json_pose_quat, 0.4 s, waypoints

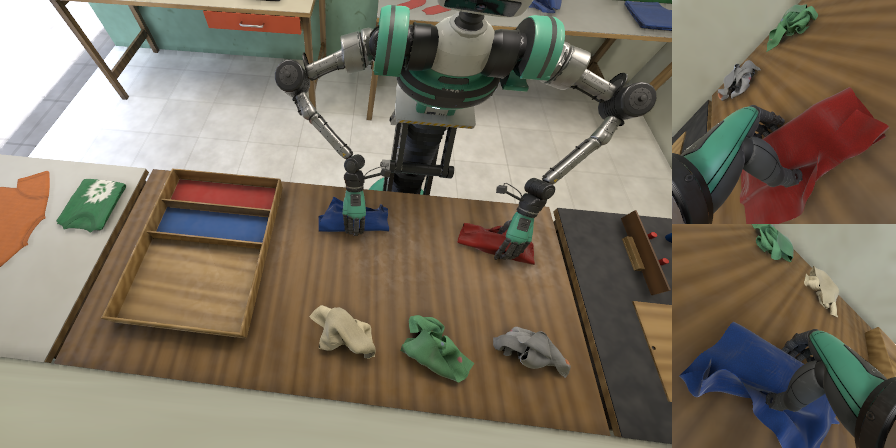R 401 -233 17, 0 4 -100, 99 12 1, 68, tips 16 5 124, 21 87 125, 4 89 125, -12 89 122, -28 92 108. L 428 262 18, 1 -4 -100, -98 19 -2, 77, tips 15 -4 124, 21 -102 125, 4 -91 125, -13 -88 121, -27 -89 109. Base. Camera 931 -257 962, -47 -5 -88, -12 99 1
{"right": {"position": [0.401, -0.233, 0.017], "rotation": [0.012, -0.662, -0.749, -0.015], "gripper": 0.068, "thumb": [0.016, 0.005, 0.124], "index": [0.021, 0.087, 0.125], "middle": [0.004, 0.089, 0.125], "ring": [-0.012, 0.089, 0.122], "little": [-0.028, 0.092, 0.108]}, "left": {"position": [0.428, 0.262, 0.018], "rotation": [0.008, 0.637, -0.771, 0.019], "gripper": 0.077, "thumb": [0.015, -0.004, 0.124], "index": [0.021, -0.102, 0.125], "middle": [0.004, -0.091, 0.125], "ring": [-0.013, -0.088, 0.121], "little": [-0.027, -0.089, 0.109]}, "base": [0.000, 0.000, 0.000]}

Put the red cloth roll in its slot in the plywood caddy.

{"right": {"gripper": 0.053, "thumb": [0.014, 0.006, 0.124], "index": [0.021, 0.080, 0.125], "middle": [0.004, 0.082, 0.125], "ring": [-0.013, 0.082, 0.122], "little": [-0.028, 0.085, 0.109]}, "left": {"position": [0.427, 0.262, 0.018], "gripper": 0.061, "thumb": [0.015, -0.007, 0.124], "index": [0.021, -0.104, 0.125], "middle": [0.004, -0.085, 0.125], "ring": [-0.012, -0.082, 0.121], "little": [-0.027, -0.083, 0.109]}}
